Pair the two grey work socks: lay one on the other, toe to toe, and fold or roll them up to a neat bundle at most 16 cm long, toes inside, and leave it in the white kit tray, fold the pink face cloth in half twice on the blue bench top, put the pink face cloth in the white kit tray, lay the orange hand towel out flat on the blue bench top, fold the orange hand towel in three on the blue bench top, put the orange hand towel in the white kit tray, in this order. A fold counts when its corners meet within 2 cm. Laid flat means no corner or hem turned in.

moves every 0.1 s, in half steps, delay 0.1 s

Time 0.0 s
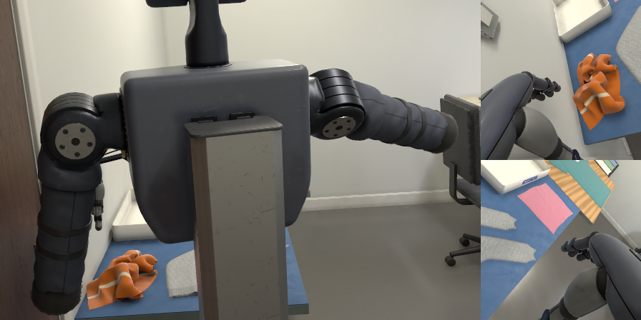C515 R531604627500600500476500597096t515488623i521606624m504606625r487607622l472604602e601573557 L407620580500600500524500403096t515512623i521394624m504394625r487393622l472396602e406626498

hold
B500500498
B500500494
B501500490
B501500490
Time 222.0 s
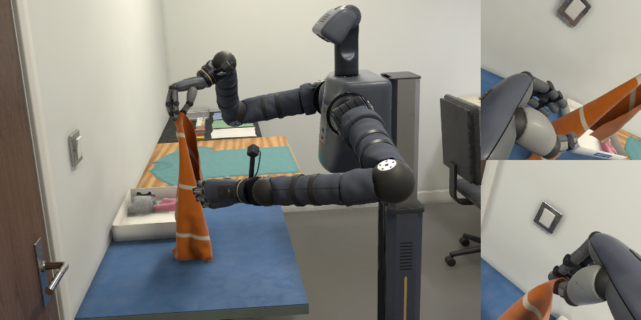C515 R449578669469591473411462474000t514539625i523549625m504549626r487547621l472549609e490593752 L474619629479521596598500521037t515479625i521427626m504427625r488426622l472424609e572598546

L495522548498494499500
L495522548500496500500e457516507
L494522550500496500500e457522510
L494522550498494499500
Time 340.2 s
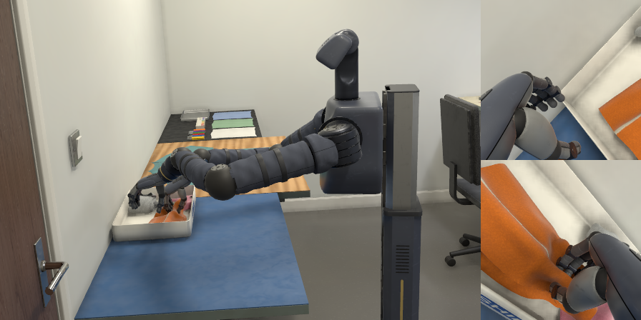C515 R430682756496600509401497489009t515536622i521559625m504559625r488556622l472557610e530644786 L416657699480598506594521472060t515491625i521415625m504416626r488415621l473413609e481614615

R505514503l500499500
R503514502t501512497i499491498m501495499l500499500
Rt501512496r500498499l500498500
Ri500490497r500498499
R503516502t502513496i500490497m500494499r500497499l500498500
hold
Ri500490497m500494498
Rt501514495i500489497r500498500l501499500
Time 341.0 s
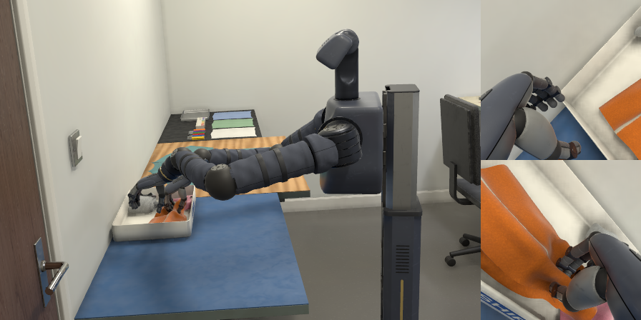C515 R430682756496600509401497489007t515536623i521558626m504558625r487553622l472554610e530644786 L416657699480598506594521472060t515491625i521415625m504416626r488415621l473413609e481614615

R499500502m500494498
R502498501503500490500t501515495r500498500
R503496499506500482500i499490496l500499500
R501484498510500476500i499490496r500498500
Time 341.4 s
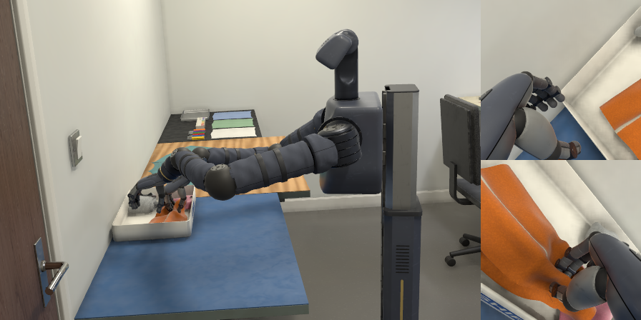C515 R431681756502599511401504489005t515536623i522557626m504556625r487552622l473553610e527642784 L415657699480598506594521472060t515491625i521415625m504416626r488415621l473413609e481614615

R498476499513498473500t502515495m501495498l500499500
R495474497516496472500t502514495r500498499
R495474497518496473500l500499500
R498478496515498479500
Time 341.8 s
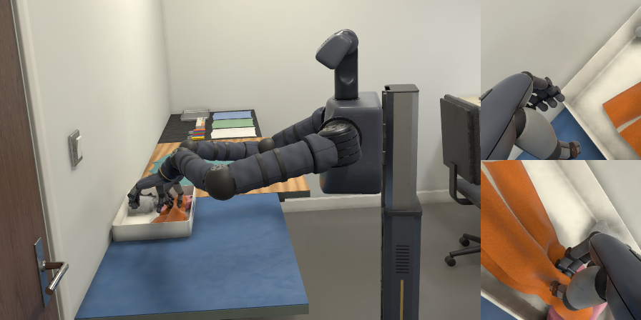C515 R431676756522595522404525489003t515538623i521556625m505555625r487552622l473552610e517633778 L415657699480598506594521472060t515491625i521415625m504416626r488415621l473413609e481614615

R499484497511498485500
Ri499490497
Rr501498500
R499500502
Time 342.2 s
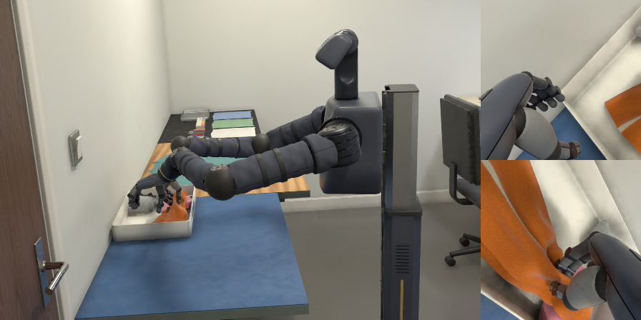C515 R431674756528592527406532489003t515537623i521555626m505555625r487551622l473552610e514630775 L415657699480598506594521472060t515491625i521415625m504416626r488415621l473413609e481613615

Rt502515495m500495498
Ri499490496l500499500
Rr500498499
R501498498501500498500
R498490496504500498500
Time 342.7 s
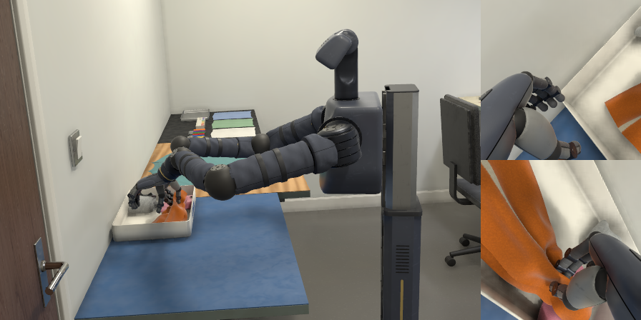C515 R431674756528592527406532489003t515537624i521555626m504554625r488551622l472551610e513630775 L415657699480598506594521472060t515491625i521415625m504416626r488415621l473413609e481614615

R493482496505498499500
R494476494507498500500
R496476495507498500500
R494478494505498499500
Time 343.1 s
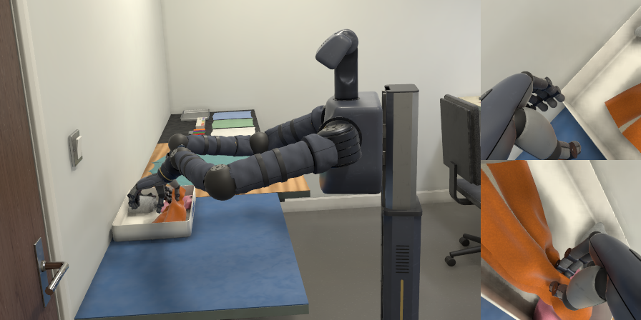C515 R430670755529590531406533490003t515537624i521555626m504554625r487551622l473551610e511627773 L415657699480598506594521472060t515491625i521415625m504416626r488415621l473413609e481614615

R495480497505500499500
R497488498
hold
hold
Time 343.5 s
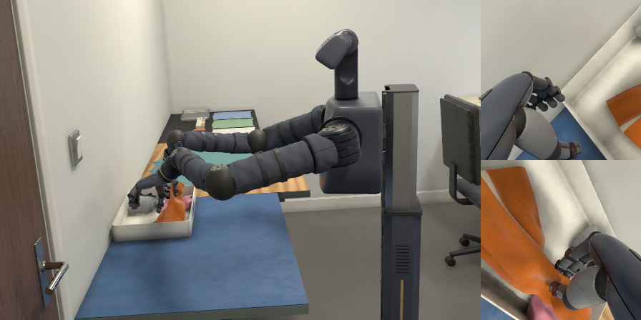C515 R429666755529589534407535490003t515537624i521555626m504554625r487550622l473551610e510625771 L415657699480598506594521472060t515491625i521415625m504416626r488415621l473413609e481614615

hold
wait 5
R501500503494498503500 L505502507t500495500i500505500m500505500r500505500l500505500
R501500505487498506500 L511502516500500496500
R503502511479498508500 L517506526501500491500t500495500i500505500r500505500
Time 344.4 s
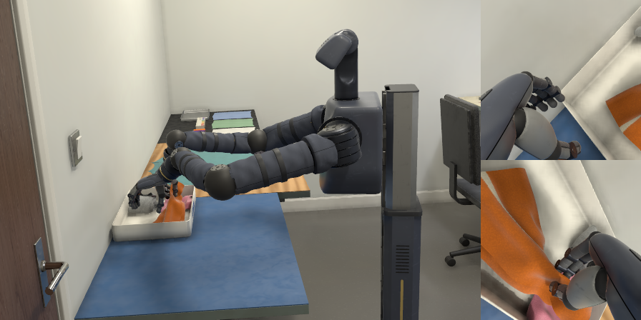C515 R428666755527591532406532488003t515537624i521555626m504554625r487550622l473551610e511626773 L416657700481598506594520472056t515489625i521418625m504418626r488418621l473416609e481614616

R504502514473498510500 L519508534501498491500t500497500i500502500m500502499l500502500
R502502513476498509500 L520516537501498491500t500487499i500507500m500504499
R499502509482500508500 L521522535502498489500t500497500i500502500m500502500
R500504504487500506500 L519528532503498490500t500501500i500499500m500499500
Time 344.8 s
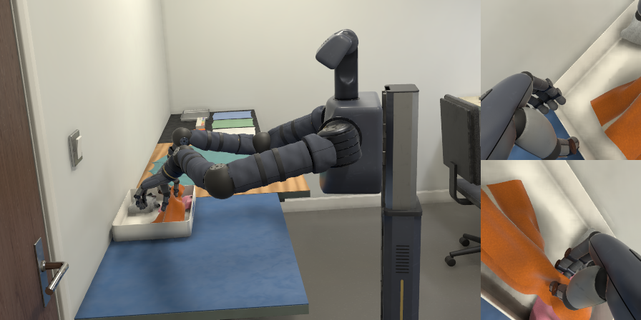C515 R429667757521597516404523482003t515537624i521555626m504554625r487550622l472551610e516630779 L421660708488599507595513473042t515481624i521424625m504423625r488421621l473419609e481615623

R501504503493500505500 L515532530502498492500i500497500m500498500
R500504504495500504500 L515532530502498492500
R500504504495500501500 L515532530502498492500
R501502503495500501500 L513532529501498494500e502508529
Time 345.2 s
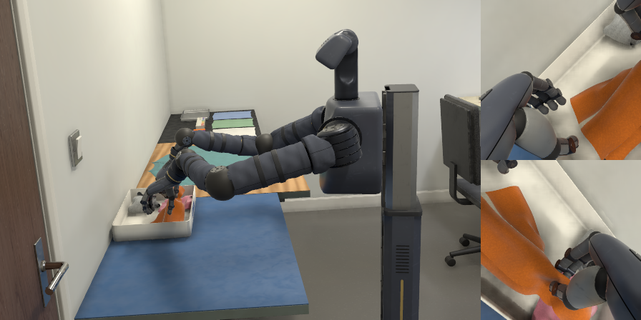C515 R428668757517598510404519481003t515537624i521556626m504554625r487550622l473551610e518632781 L424667715495599509597507475048t515484624i521422625m504421625r488421621l473419609e481619630

R501502503496500502500 L513528526501498494500
L506516513500498496500
L502506504
hold
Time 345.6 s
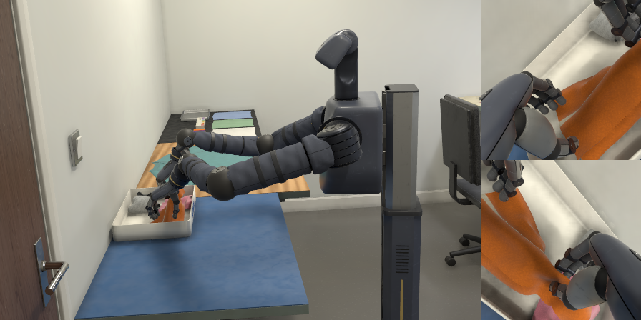C515 R428669758516598507404518480003t515537624i521556626m504554625r487550622l473551610e518633781 L426672719499600509597503477048t515485624i521422625m504421625r488421621l473419609e482620633

L500498500
hold
hold
hold
L500498500
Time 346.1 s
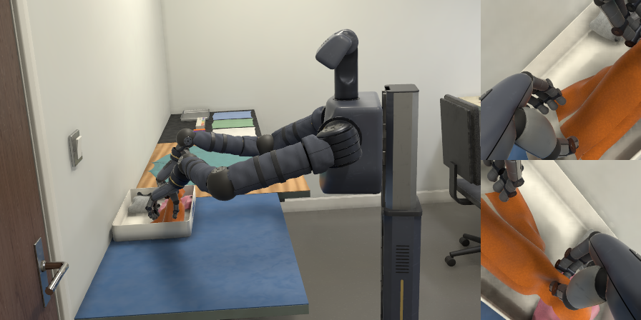C515 R428669758517598508404518481003t515537624i521556626m504554625r487550622l473551610e518633781 L426672719498600509597504476048t515485624i521422625m504421625r488421621l473419609e482620633

hold
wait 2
L502510508
L503520515498498499500
L502524517
